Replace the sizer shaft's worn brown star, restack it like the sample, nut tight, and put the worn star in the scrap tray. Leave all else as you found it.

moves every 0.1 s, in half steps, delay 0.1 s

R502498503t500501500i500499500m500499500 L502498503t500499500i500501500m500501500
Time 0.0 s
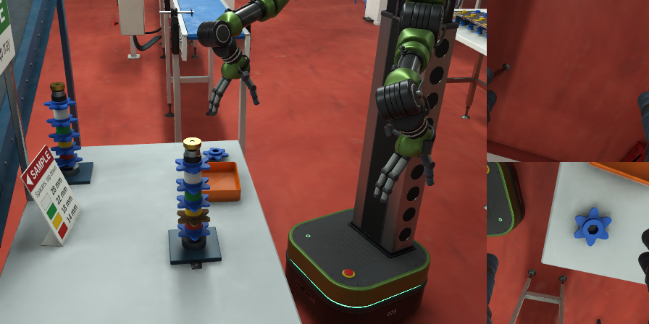C528 R498656639500600500412500453126t500425646i512574647m488574647e538573692 L597657518500600500588500547126t500575645i512426647m488426647e612579588

R489502488493502507500t500509500i500491500m500491500 L495500486491504504500t500491500i500509500m500509500
R470508468481506518500t500512500i500488500m500488500 L485506459480512509500t500488500i500512500m500512500
R464508464476504522500t500511499i500489499m500489499 L477504457476518512500t500489500i500511500m500511500
R477504477477496516500t500510499i500490499m500490499 L473496483485520510500t500489500i500511500m500511500
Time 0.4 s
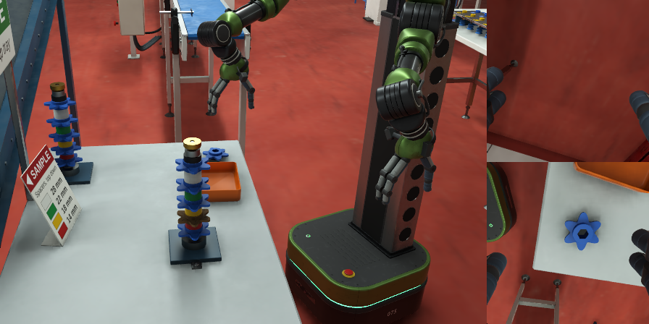C528 R495657635494600494411492455111t500435646i512563647m488563647e538573692 L596657513497600493590506543112t500565646i512436647m488436647e612579588

R490496497478486513500t500505501i500497501m500497501 L468484513494524509500t500489500i500511500m500511500
R499492508475478513500t500519501i500486501m500486501 L460476533500532510500t500489500i500511500m500511500
R501488512472474513500t500506501i500495501m500495501 L452472544501538512500t500496500i500503500m500503500
R503488510470470514500t500514500i500488500m500488500 L448472547502542513500t500484500i500512500m500512500
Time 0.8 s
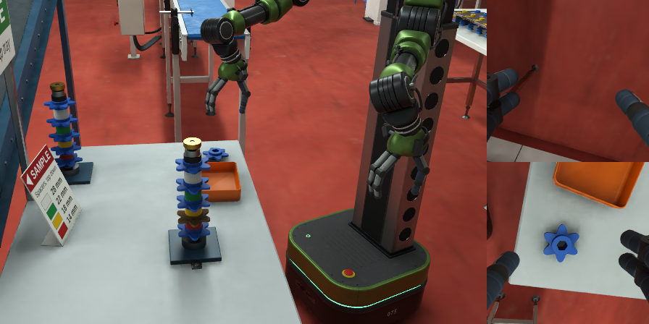C528 R492657633487597479417478450085t500450647i512552648m488552648e542579697 L589655515489599491595513527086t500552646i512449647m488449647e612583593

R501488509473468514500t500493499i500505499m500505499 L446472548504542512500t500497500i500502500m500502500
R500488510474466516500t500492499 L445472547503544510500t500484498i500513499m500513499
R499488508476464515500i500507499m500507499 L445472547503544510500t500505500i500498500m500498500
R500488510477464516500 L446472545501544509500t500506500
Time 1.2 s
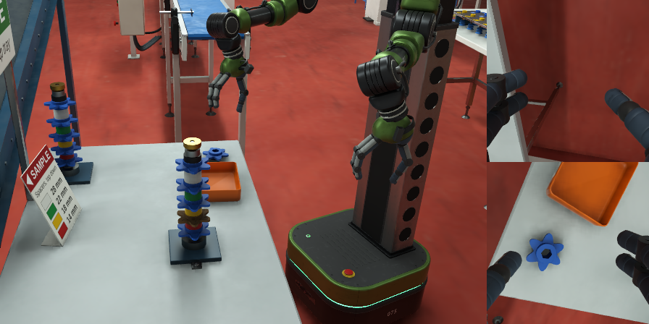C528 R492655634485591460430462439090t500446646i512554647m488554647e548587706 L579650523480598497598520502066t500540645i512458647m488458647e612587601

R499488508477464516500 L445472547501544509500i500494500m500494500
R500488510478466518500 L446470545501544509500
R499488508480464519500 L445472547503544508500
R500490507480464519500 L446472545502544506500
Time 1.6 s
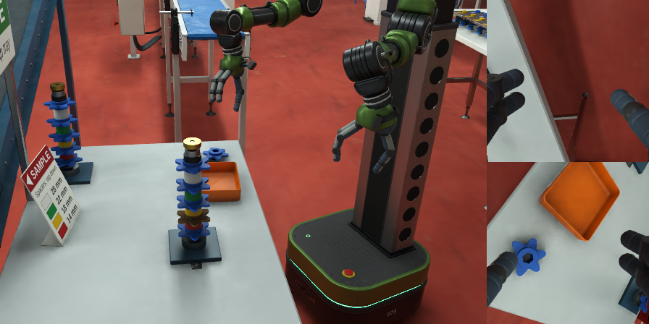C528 R492653635486582445449447432094t500444646i512555647m488555647e553591712 L569646531475597504594525476080t500549646i512452647m488452647e612590606

R499490508482464520500 L445472547502544506500
R499490508482464520500 L445472547499544506500
R499488508483464522500 L445472547499544506500
R500488507485464523500 L446472545499544506500
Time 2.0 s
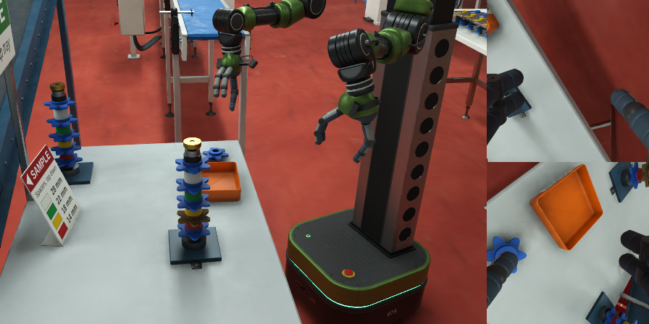C528 R491651635491573432476433430094t500444646i512555647m488555647e557594718 L558641540474596512581528449080t500549646i512452647m488452647e610591611

R499488508487464524500 L445470547501544504500
R499488508487464524500 L445472547500544503500
R497488507489464525500 L444472545498544504500
R499488506490464524500 L444472545498544504500
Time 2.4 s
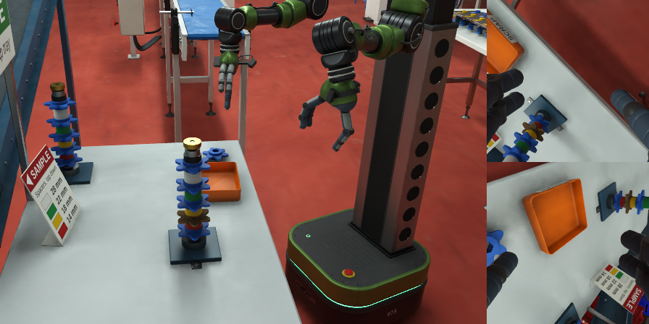C528 R491649636496567426498426433094t500444646i512555647m488555647e559595721 L549636547476596518566529431080t500549646i512452647m488452647e608591613

R499490506491464526500 L445470547497544502500
R499488506493464527500 L446470545497544502500
R499488506493466527500 L446472545497544502500
R499488506495466528500 L445472547495544503500
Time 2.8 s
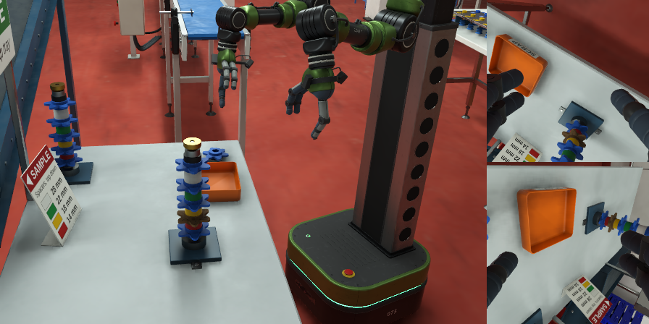C528 R491647636503564423525425439094t500444646i512555647m488555647e561596723 L539632555481596522544529415080t500549646i512452647m488452647e605591615

R499488506495466528500 L445472547494544502500
R498486504498466528500 L445472547494544502500
R499486506499466530500 L445472547493544500500
R499486506499466530500 L445472547493544500500
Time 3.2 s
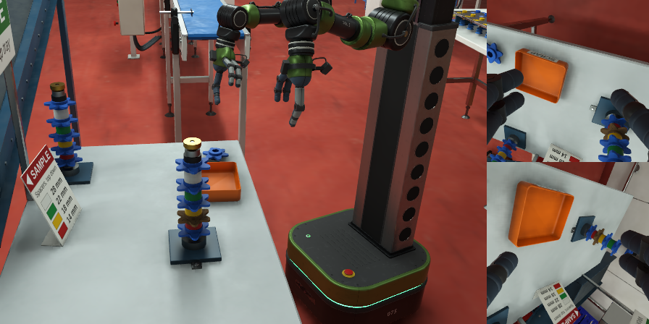C528 R490645637509563423553431450094t500444646i512555647m488555647e563597725 L528626563487596523516525405080t500549646i512452647m488452647e600590618

R499488506500466532500 L445472547493542500500
R501488504502468530500 L445470547491542501500
R501486504503468532500 L445472547491544501500
R500486503503468532500 L445472547491544501500
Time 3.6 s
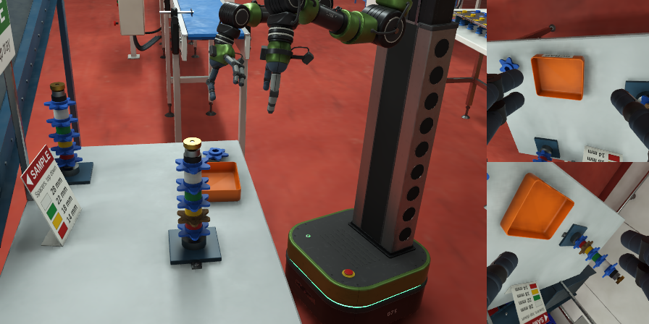C528 R490643638512566426571442461094t500444646i512555647m488555647e564597726 L519622570492597521494521402080t500549646i512452647m488452647e596589619

R501486504506470533500 L445472547491542501500
R501486504506470533500 L444470549488542501500
R501486504507472534500 L444472549488542501500
R501488504507472534500 L444470549487542502500
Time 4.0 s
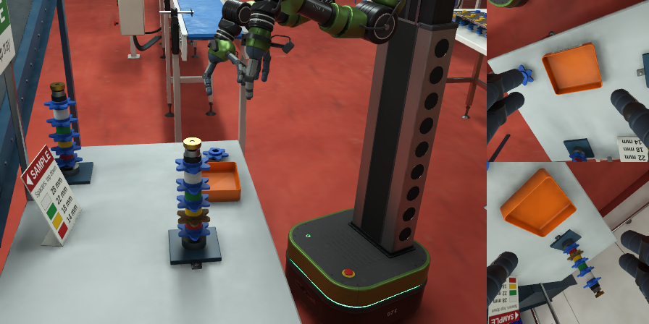C528 R490641638512571430588459474094t500444646i512555647m488555647e566597727 L509617579497599516468515406080t500549646i512452647m488452647e591587621

R500486503509472533500 L446472548487542502500
R501486502510472535500 L446472548487542502500
R502486503512474533500 L445472547486542500500
R502488503512476533500 L446472545486540500500
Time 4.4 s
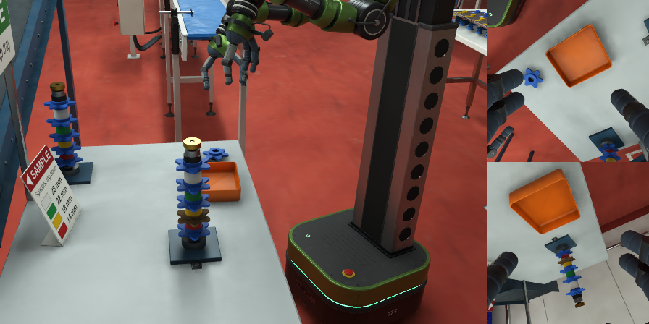C528 R490639639508577437597480489094t500444646i512555647m488555647e568598728 L499613587500600509445507417080t500549646i512452647m488452647e586585625

R502488503509478530500 L454476542487536502500
R501490502507484524500 L464478533490528503500
R501494502506490515500 L479486522494518502500
R501496502503494508500 L491492511
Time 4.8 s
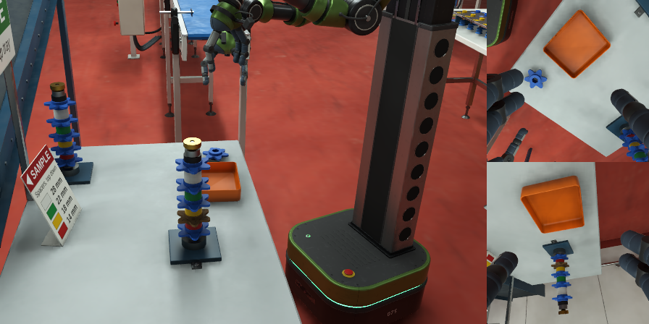C528 R489637639502581442600497500094t500444646i512555647m488555647e570598730 L491609593500600501429501430080t500549646i512452647m488452647e582583628

R503498500
hold
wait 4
R504498502 L506498501
hold
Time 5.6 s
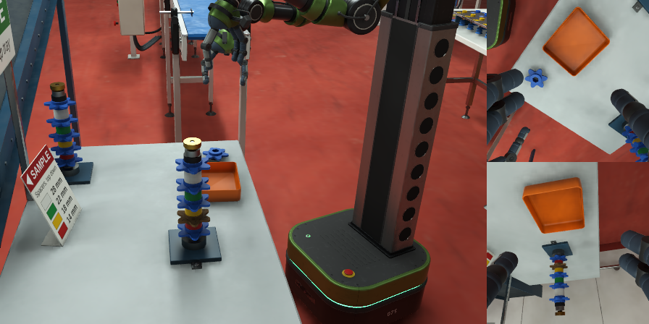C528 R489637639502582443600499502094t500444646i512555647m488555647e570599730 L490608594500600500427500432080t500549646i512452647m488452647e581582628

R504498502
hold
hold
L501498502
B502502500
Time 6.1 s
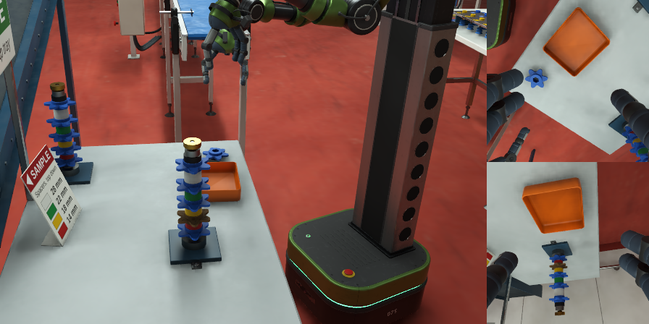C528 R490637640502582443600499502094t500444646i512555647m488555647e571599730 L490608594500600500427500432080t500549646i512452647m488452647e581583628

B507509500
B514518500
B521526501
B528534501
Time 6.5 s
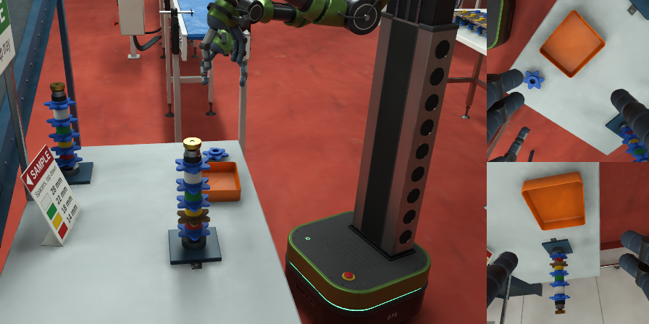C528 R489637635502582442600499502094t500444646i512555647m488555647e570599725 L489607589500600500427500432080t500549646i512452647m488452647e580582623

B533541501
B536545501
B539548501
B540550501
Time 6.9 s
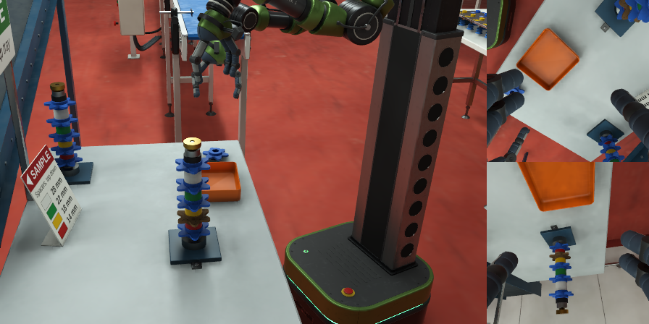C528 R484637609502582443600499503094t500444646i512555647m488555647e565598703 L485608563500600500427501431080t500549646i512452647m488452647e576582601

B540551501
B539549501
B538546501
B535543501
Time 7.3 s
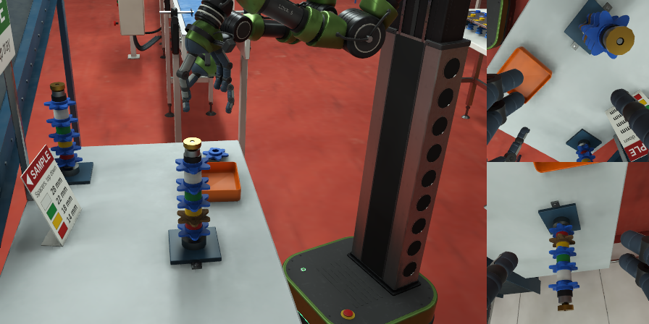C528 R479637581502582443600499503094t500444646i512555647m488555647e560599675 L480608535500600500428500431080t500549646i512452647m488452647e571583573

B530537501
B524530501
B518522501
B511514500
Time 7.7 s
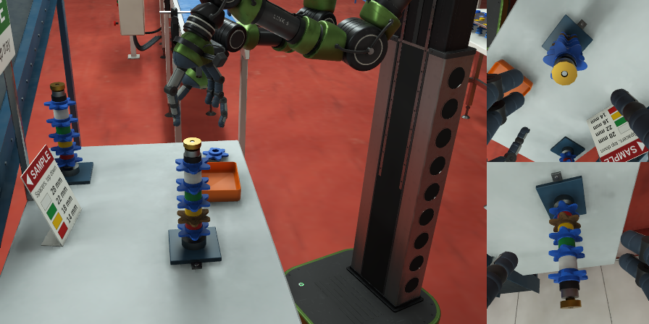C528 R476637560502582443600499503094t500444646i512555647m488555647e556599654 L477609515500600501428501431080t500549646i512452647m488452647e568583552

B504506500
hold
hold
hold
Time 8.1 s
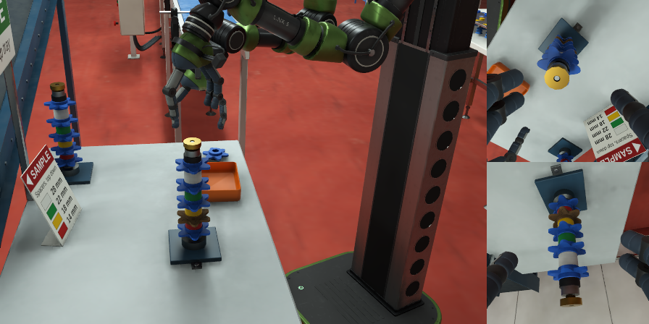C528 R476637559502582443600499503094t500444646i512555647m488555647e556599650 L477608513500600500428500431080t500549646i512452647m488452647e567583548

hold
hold
hold
hold
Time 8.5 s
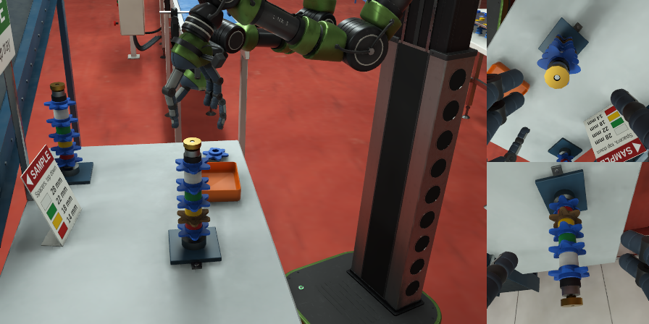C528 R475637558502582443600499503094t500444646i512555647m488555647e555599649 L476608512500600500428500431080t500549646i512452647m488452647e567582548

hold
hold
hold
hold
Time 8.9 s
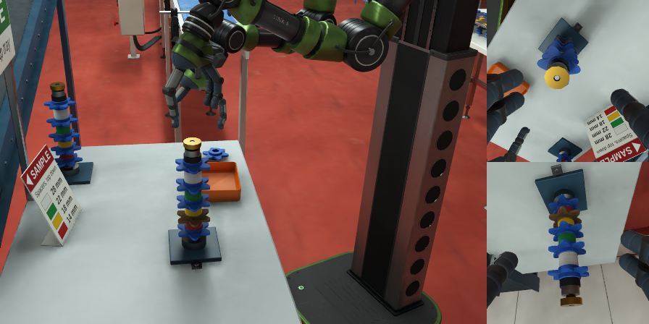C528 R476637558502582443600499503094t500444646i512555647m488555647e555599649 L477608513500600500428500431080t500549646i512452647m488452647e567583547

hold
L500516507500502500500t500496500i500505500m500505500
L500538514500506500500
L499566527500510500500t500496500i500505500m500505500
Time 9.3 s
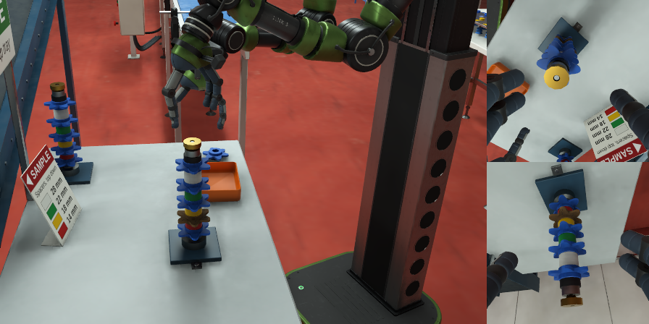C528 R475637558502582443600499503094t500444646i512555647m488555647e555599649 L476610513500600500427500431076t500547646i512454647m488454647e567583548

L498582533500512500500t500496500i500504500m500504500
L496582529498512501500t500492500i500506500m500506500
L498572521t500498500i500502500m500502500
L499558513500506503500t500492499i500507499m500507499
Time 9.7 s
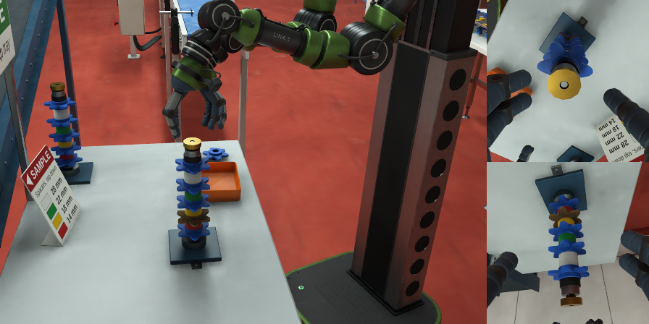C528 R476637558502582443600499503094t500444646i512555647m488555647e555599649 L475623518500600500423500436064t500541646i512460647m488460647e571585550

L500544507501502502500t500501500i500499500m500499500
L502528503t500502500
hold
hold
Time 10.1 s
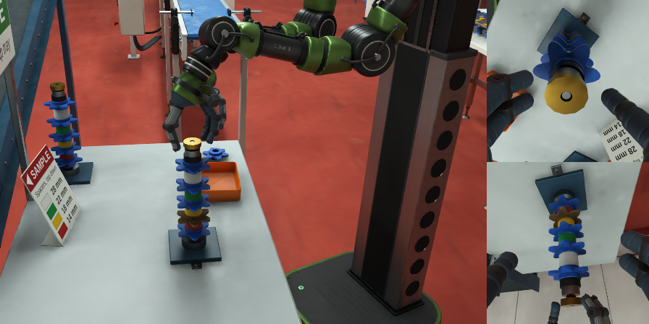C528 R475637558502582443600499503094t500444646i512555647m488555647e555599649 L475631519500600500422500438063t500541646i512460647m488460647e572586551

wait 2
Lt500492500i500508500m500508500
Lt500488500i500512500m500512500
Lt500488500i500512500m500512500
Lt500488500i500512500m500512500
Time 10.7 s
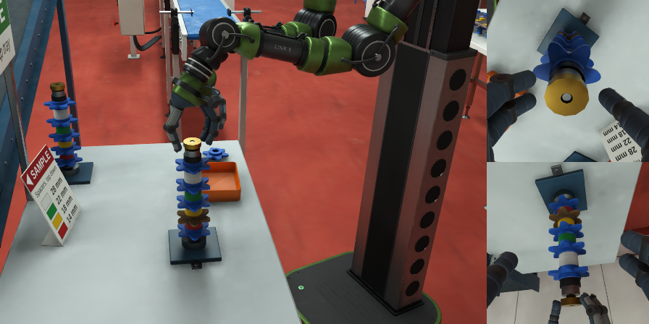C528 R475637558502582443600499503094t500444646i512555647m488555647e555599649 L475631519500600500422500438048t500533646i512468647m488468647e573587551

Lt500487500i500512500m500512500
Lt500496499i500503499m500503499
Lt500487495i500510497m500510497
Lt500475488i500519492m500520492
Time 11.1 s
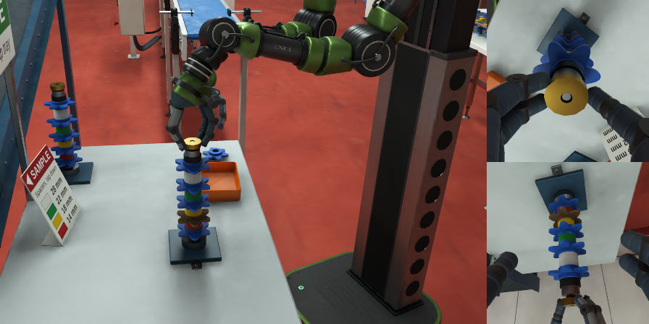C528 R475637558502582443600499503094t500444646i512555647m488555647e555599649 L475631519500600500422500438033t500525646i512476647m488475647e573587551

Lt500468484i500525490m500526490
Lm500525490
L504494502500492500500t500469485i500526490m500526490
L504494502498476501500
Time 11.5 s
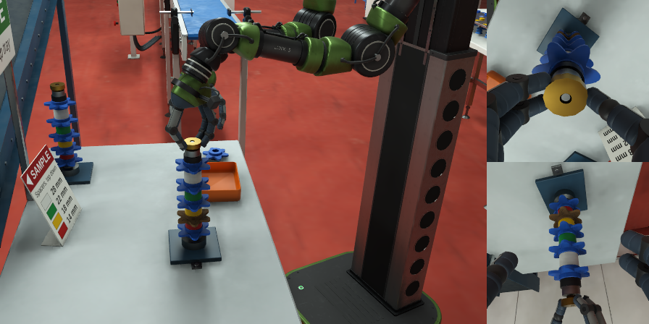C528 R475637558502582443600499503094t500444646i512555647m488555647e555599649 L475631519500600500422500438029t500523644i512477646m488477646e572587551

L504494502497462500500
L506494501498452501500
L506494501500450500500
L506494501500450500500
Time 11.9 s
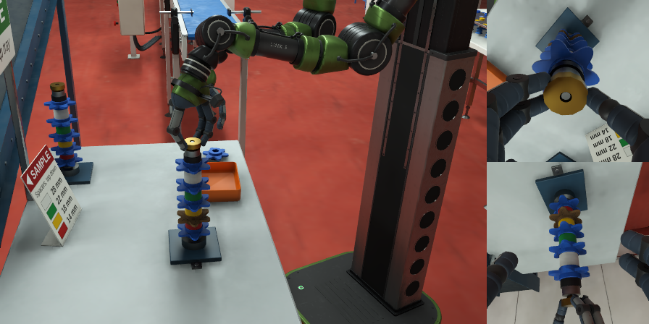C528 R475637558502582443600499503094t500444646i512555647m488555647e555599649 L475631519500600500434500425029t500523644i512477646m488478646e571586552

L504494499500450500500
L507494500498448501500
L506494501497448500500
L506494501497450500500
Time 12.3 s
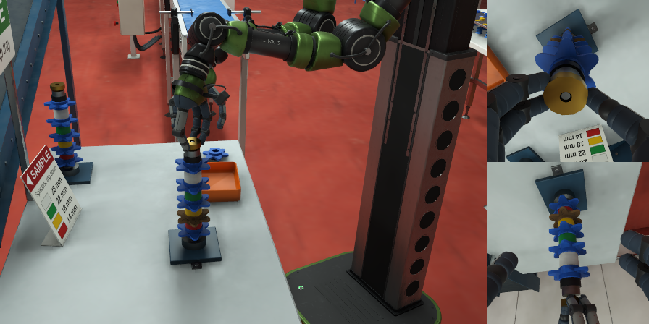C528 R475637558502582443600499503094t500444646i512555647m488555647e556599649 L475631519500600501459500409029t500523644i512477646m488478646e567583552

L506494501500450500500
L506494501500450500500
L507494500500450500500
L506494501499450498500
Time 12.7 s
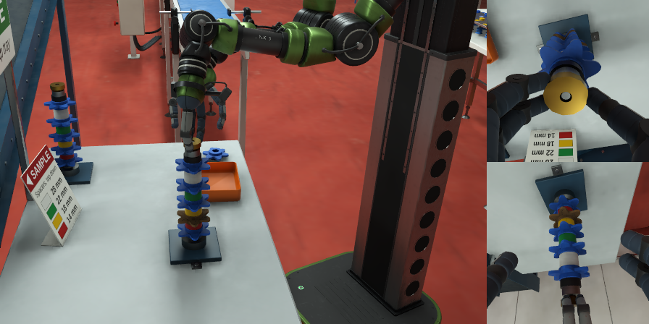C528 R475637558502582443600499503094t500444646i512555647m488555647e556599649 L475631519500600500492500400028t500523644i512477646m488478646e561579552

L506494501499460498500
L506494501497476500500
hold
L506494501500496500500
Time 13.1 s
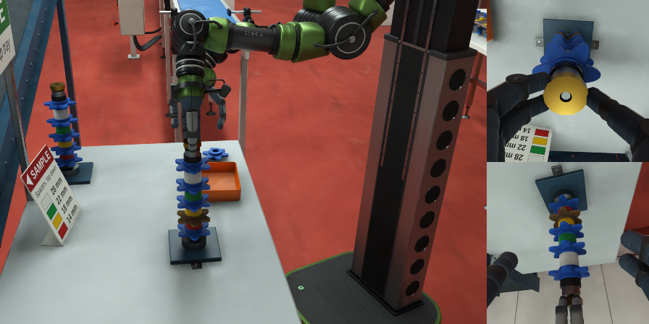C528 R475637558502582443600499503094t500444646i512555647m488555647e556599649 L475631519500600500512500401028t500523644i512477646m488478646e559577552

L506494501500498500500
hold
L504498502
hold
hold
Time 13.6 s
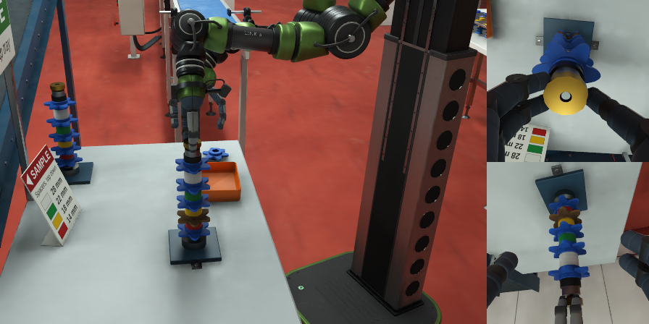C528 R475637558502582443600499503094t500444646i512555647m488555647e556599649 L475631519500600500514500401028t500523644i512477646m488478646e558577552

hold
Lt500481493i500516495m500515495
Lt500497499i500503499m500503499
Lt500501500i500499500m500499500
Lt500502500i500498500m500498500
Lt500503500i500497500m500497500
Lt500505500i500494500m500493500
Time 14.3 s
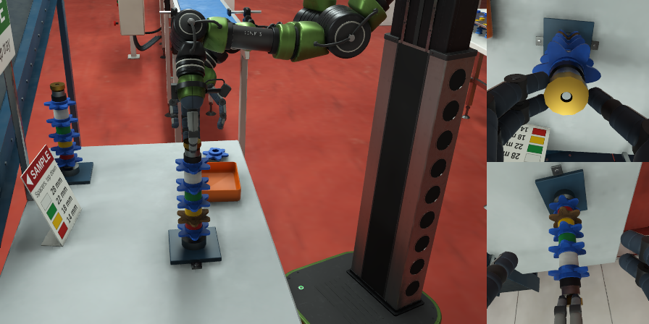C528 R475637558502582443600499503094t500444646i512555647m488555647e555599649 L475631519500600500514500401034t500526645i512474646m488476646e558576552

Lt500516500i500486500m500483500
Lt500522500i500479500m500478500
Lt500526500i500475500m500475500
Lt500523500i500476500m500477500
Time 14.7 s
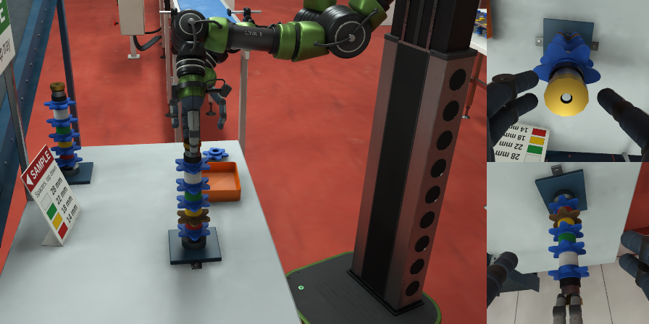C528 R476637558502582443600499503094t500444646i512555647m488555647e555599649 L475631519500600500514500401062t500540645i512462647m488461647e558577552

hold
hold
hold
hold
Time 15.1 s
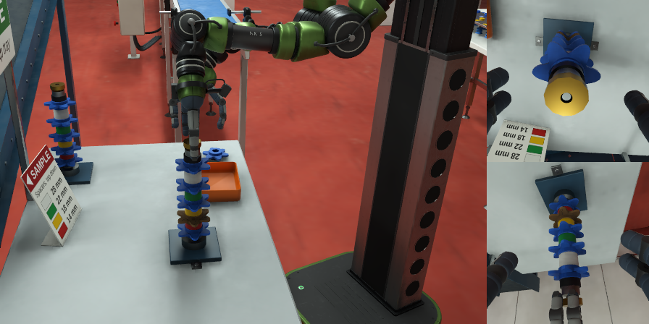C528 R475637558502582443600499503094t500444646i512555647m488555647e555599649 L475631519500600500514500401108t500563645i512438647m488439647e558576552

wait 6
L503498500500504500500
L506496501500510500500
L507496503500518500500
L509498503500528500500
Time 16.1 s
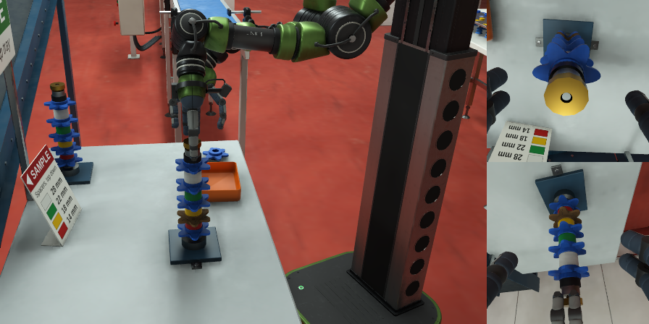C528 R475637558502582443600499503094t500444646i512555647m488555647e555599649 L475631519500600500511500401108t500563645i512438647m488438647e559577552

L509500506500536500500
L510502508500540500500
L510502508500542500500
L510502508500542500500
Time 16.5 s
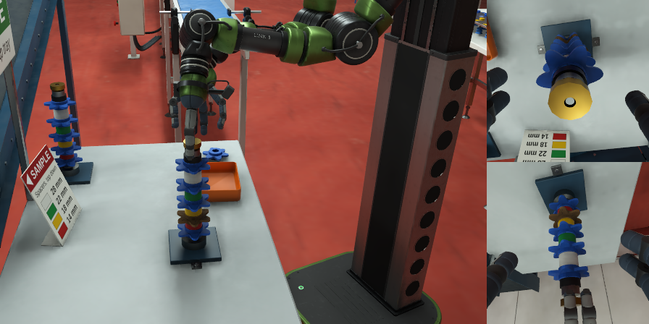C528 R475637558502582443600499503094t500444646i512555647m488555647e555599649 L477631520501600500489500401108t500563645i512438647m488438647e563580553

L509502506500544500500
L509500506501544502500
L512500506501542502500
L512500506500542503500
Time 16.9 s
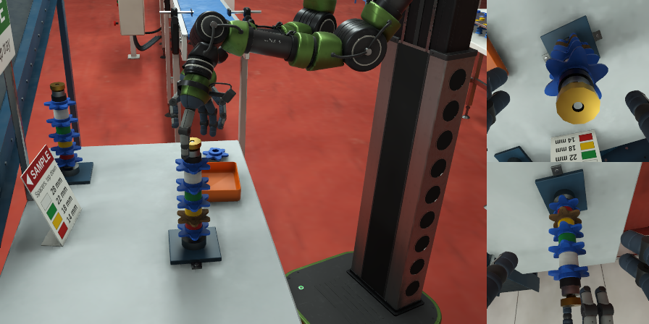C528 R475637558502582443600499503094t500444646i512555647m488555647e555599649 L478632521501600500463500407108t500563645i512438647m488438647e568584553

L510502508498542501500
L510502508500544500500
L507502507500542500500
L509502506500542500500
